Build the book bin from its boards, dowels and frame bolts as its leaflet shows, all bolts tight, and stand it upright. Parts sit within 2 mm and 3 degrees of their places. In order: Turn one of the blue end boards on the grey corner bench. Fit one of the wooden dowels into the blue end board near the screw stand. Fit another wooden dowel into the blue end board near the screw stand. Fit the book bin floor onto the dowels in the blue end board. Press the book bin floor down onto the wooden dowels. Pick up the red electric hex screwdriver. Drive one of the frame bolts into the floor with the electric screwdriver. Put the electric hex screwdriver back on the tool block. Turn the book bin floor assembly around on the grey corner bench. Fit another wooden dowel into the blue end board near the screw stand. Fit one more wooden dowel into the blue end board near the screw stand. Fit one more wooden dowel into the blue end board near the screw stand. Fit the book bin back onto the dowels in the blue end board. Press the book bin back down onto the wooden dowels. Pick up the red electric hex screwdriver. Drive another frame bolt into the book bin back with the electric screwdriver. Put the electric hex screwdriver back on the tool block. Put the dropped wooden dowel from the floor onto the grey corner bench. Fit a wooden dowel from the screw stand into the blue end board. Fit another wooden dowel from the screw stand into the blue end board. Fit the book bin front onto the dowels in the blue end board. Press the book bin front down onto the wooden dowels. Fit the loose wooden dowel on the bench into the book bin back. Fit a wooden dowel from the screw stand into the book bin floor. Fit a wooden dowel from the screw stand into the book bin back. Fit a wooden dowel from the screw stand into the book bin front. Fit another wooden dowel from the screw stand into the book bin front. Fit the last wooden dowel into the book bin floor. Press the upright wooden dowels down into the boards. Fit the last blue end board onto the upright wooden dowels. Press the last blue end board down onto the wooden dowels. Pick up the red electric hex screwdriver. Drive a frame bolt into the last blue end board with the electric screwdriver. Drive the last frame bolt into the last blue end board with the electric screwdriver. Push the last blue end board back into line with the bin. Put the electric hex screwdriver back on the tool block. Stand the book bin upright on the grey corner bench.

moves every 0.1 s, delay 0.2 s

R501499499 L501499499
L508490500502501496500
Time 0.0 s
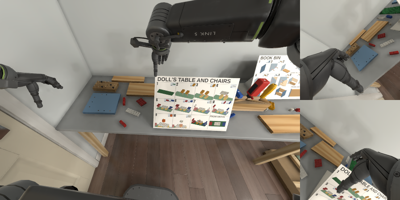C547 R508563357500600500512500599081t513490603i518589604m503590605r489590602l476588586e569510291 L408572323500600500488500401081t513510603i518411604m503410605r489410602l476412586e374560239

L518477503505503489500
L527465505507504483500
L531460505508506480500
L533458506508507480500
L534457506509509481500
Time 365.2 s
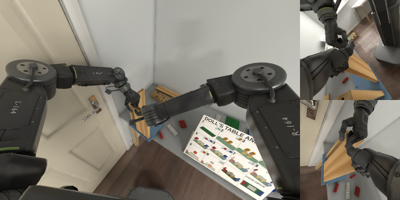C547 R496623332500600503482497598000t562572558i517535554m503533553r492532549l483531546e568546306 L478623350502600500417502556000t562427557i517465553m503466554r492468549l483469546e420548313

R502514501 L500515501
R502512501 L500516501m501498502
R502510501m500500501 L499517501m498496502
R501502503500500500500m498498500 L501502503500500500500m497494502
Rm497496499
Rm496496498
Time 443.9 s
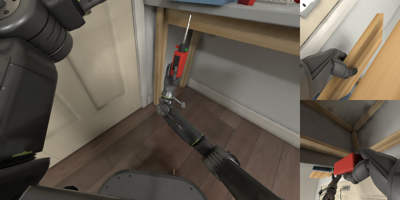C547 R528561355500400502530502595038t513521603i522573606m503572607r490554602l477558592e565613276 L528479391586500552549534419023t520471604i518433607m504438607r489444603l477426591e447515308

L493499493i500499500m500498500
L490499490m500501500l500499500
L484499485t499502500l500502501
L478499479i500501500l500503502e470498494
Re503499502 L474499471l500503502e463497490
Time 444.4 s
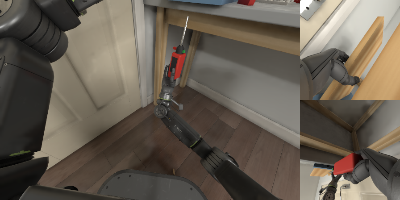C547 R527562354500400502531501595038t513521603i522573606m503572607r490554602l477558592e564614276 L526479389586500552549534420050t513491604i518428605m503429606r489429603l476414587e443515308

L473499463l500503502e460497488
L477499454500500500500l501504502e461497486
L482499446l501504502e464495484
L487499440l500503501e469494483
L490499437l500503501e473492482
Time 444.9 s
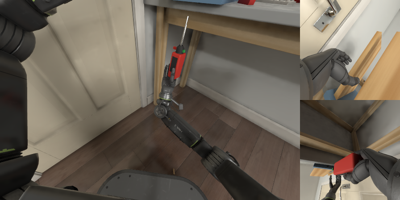C547 R526561354500400502531501595038t513521603i522573606m503572607r490554602l477558592e565613276 L517478378585499552549534420051t513492604i518429605m503429606r489429603l476419589e428514304

L494499449l500504501e481493485
L497500469
Ll500503501
hold
Ll500501500
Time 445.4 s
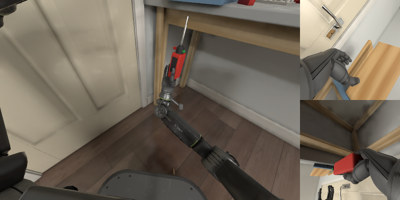C547 R527561354499400502531501595038t513521603i522573606m503572607r490554602l477558592e565613276 L511478354585499552550534420051t513492604i518429605m503429606r489429603l477426592e417511297

hold
hold
L501499499
L502500500
hold
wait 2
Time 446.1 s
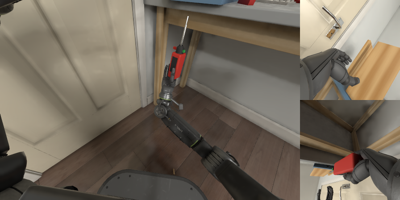C547 R527561354500400502531501595038t513521603i522573606m503572607r490554602l477558592e565613276 L512479353585500552549534420051t513492604i518429605m503429606r489429603l477427592e417511297

hold
B496500495
B486499484
B473498469
R501497498 B461498454
B451498442
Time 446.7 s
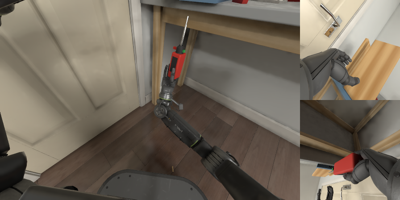C547 R527562353500400502531502595038t513521603i522573606m503572607r490554602l477558592e564613278 L512479353585500552549534420051t513492604i518429605m503429606r489429603l477427592e416511297

B444498435
B441498431
B441498431
B445498434
B451499442
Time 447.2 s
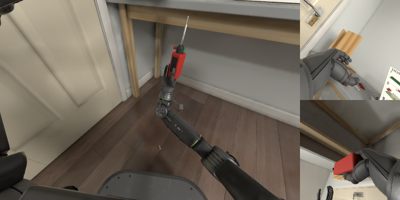C547 R527561354500400502531501595038t513521603i522573606m503572607r490554602l477558592e563613281 L512479353585500552549534420051t513492604i518429605m503429606r489429603l477427592e415511298

B461499453
B472498468
B486499483
hold
hold
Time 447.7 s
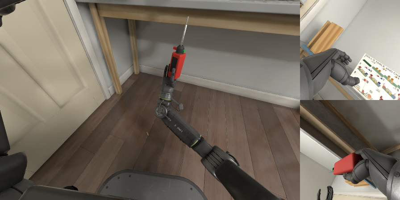C547 R527562354499400502531501595038t513521603i522573606m503572607r490554602l477558592e564613278 L512479354585500552549534420051t513492604i518429605m503429606r489429603l477427592e417511298

hold
hold
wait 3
Lt500502500i499497500m500505498r500501499
Lt500508501i498491501m500519490r500515495l501508501
Lt500514500i496485500m501529474r501533479l504528494
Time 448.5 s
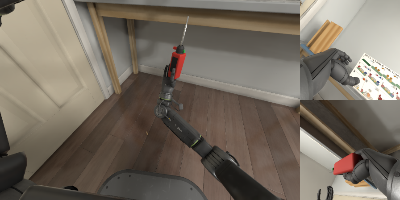C547 R527562354500400502531501595038t513521603i522573606m503572607r490554602l477558592e565613276 L512479354585500552549534420051t513492604i518429605m503429606r489429603l477427592e417511297

Lt500515499i496486498m502528464r502534464l506540475
Lt500511498i497491498m502516471r500522462l504530462
Lm501505485r500507474l502513467
Lm500502494r501500488l500501481
Lm500500495l500500495
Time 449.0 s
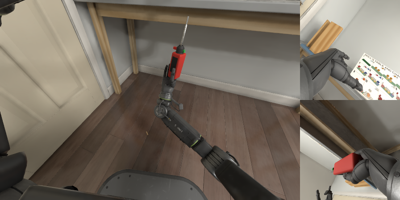C547 R527562354500400502531501595038t513521603i522573606m503572607r490554602l477558592e565613276 L512479353585500552549534420059t513508604i513412604m505463571r490466569l482467570e417511297

R501500500499500498500 L501504500501501501500t500497501i500503501r501500498l500499496
R505507505496500492500 L502520506503503505500t500492501i500508500e496520511
R509514511493499486500 L503539513506505509500t500489497i500512494r500500499
R511520515490499482500 L503552517507507512500t500489493i500512490
R511522516489499480500 L503558516507508513500t500489488i500510487e486533510
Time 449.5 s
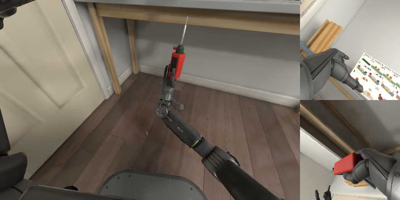C547 R527562354497400503531502595038t513521603i522573606m503572607r490554602l477558592e566614276 L512481354586501551547536420056t513508604i513415605m505463562r492466556l482467550e417513298

R511523515489499480500 L504560512505509514500t500489489i500510492e485531507
R511524515489498480500 L504562509504510514500t501488493i501510496e488530506
R511524514489498480500 L503563506504510514500t501489497i501510499e488529504
R511524513489498480500 L503563504503510514500t501492498i501506499e489528503
R511524512489499480500 L502562501503510514500t501491499i501506499e488526501
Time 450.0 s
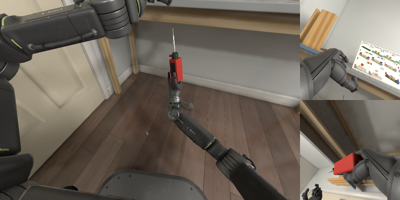C547 R531573362468407518530508595038t513521603i522573606m503572607r490554602l477558592e579612273 L514506360590514541530550419028t513489592i513435592m505463562r492466556l482467550e411528303

R512524511489499481500 L502562499502511514500t500497499i500503499e491525501
R512524510489499481500 L501562497501511513500t500495498i501509496m500500498r500500498l500500499e491524500
R513524508489498481500 L501562495501511514500t500503500i500502500m500500501r500500499l501500500e493523500
R514525507489498480500 L500562493501510514500t500499500m500500501r500500501e495521500
R515525507489498480500 L499562492500510514500t500498500i500502501m500500501r500500501
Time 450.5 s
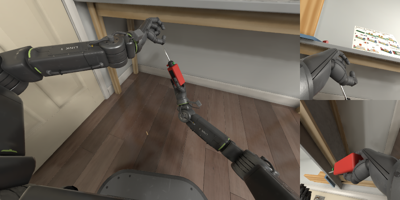C547 R535585368443424531532515594038t512521603i522573606m503572607r490554602l477558592e590608270 L515534361591531528505557418012t514479590i515444590m505463562r492466555l482467550e407539303

R516526506489499480500 L498561491500510514500t501488496i502511495m500500498r500500498l500500498
R518526505488499480500 L497560490500510513500t500499500i500501500m500500499r500500499l500501500
R520526503488499480500 L497560489500510513500i499496502m500500501r500500501l500500501
R521526502488499480500 L496560489500510513500m500500501
R522526501488499480500 L495558489500510514500m500500501r500500501
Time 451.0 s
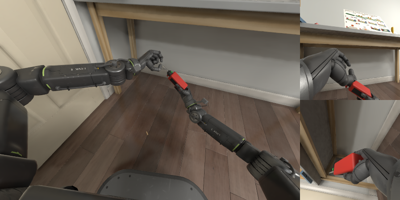C547 R541597371423451541535521591038t512521603i522573606m503572607r490554602l477558592e599602268 L514562357586549515482557420002t515472588i516452588m505464561r492466554l482467549e404548303

R524526500488499480500 L494557488500510514500
R526525499488500480500 L494556488500509514500
R528524497488500480500 L493555488500509513500
R530523496488500481500 L492554488500509513500
R532523495488500481500 L492553489500509513500
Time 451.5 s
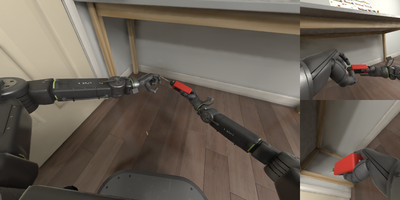C547 R550611372412484546541526587038t512522603i522573606m503572608r490554602l477558592e607596265 L512589352576566503459551424010t514477590i514445592m505464562r492466556l482467550e403556303

R534522493487501481500 L491552489500508513500
R536521492487501481500 L491550490500508513500
R538520490487501481500 L490549491501508513500
R540518489487501481500 L490548492501508512500
R541517487487502481500 L489547493501507512500
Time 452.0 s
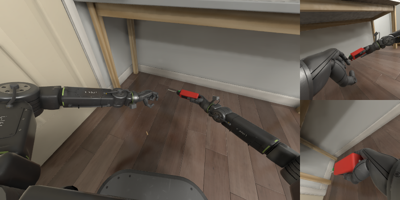C547 R564623370413519546549530582038t512522603i522573606m503572608r490554602l477558592e613590261 L508613347561579494441541431010t514477590i514445592m505464562r492466556l482467550e405560304

R543515486487503481500 L489546493501507512500
R544513484487503481500 L490545494502507512500
R546511482486503481500 L490544495502507512500
R548509480486504482500 L490543497503507512500
R549508479486504482500 L490542498503506511500e514514505
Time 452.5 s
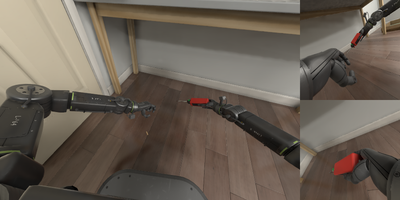C547 R583632364425551541560530574038t512522603i522573606m503572608r490554602l477558592e619584258 L503634344545588489427530439010t514477590i514445592m505464562r492466556l482467550e409564306

R550506477486505482500 L490541499503506511500e514515504
R551503475485505483500 L491540500503506511500
R551501472485506483500 L492538502504505511500
R551500470485506483500 L493537502504505510500
R551497469485506484500 L493536503504504510500
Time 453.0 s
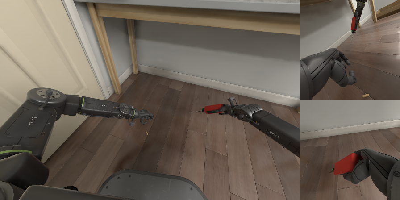C547 R605637355445577532573526563038t512522603i522573606m503572608r490554602l477558592e623577253 L498653343529595489417519448010t514477590i514445592m505464562r492466556l482467550e415570308

R551495467485507484500 L494534505504504510500
R550493465485508484500 L495533506504504509500
R549491463485508485500 L497532507505504509500
R548489461484509486500 L498531507505503508500
R546488459484509486500 L498529508505502508500
